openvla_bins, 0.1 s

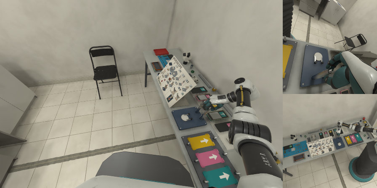R 479 104 721, 0 65 76, -94 -26 23, 19, tips 16 30 124, 23 64 125, 7 64 125, -10 40 66, -22 39 59. Base. Camera 783, 0 -65 -76

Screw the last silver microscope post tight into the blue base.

128 128 128 128 142 144 32 128 128 128 128 128 128 128 128 128 128 128 128 128 128 128 128 128 128
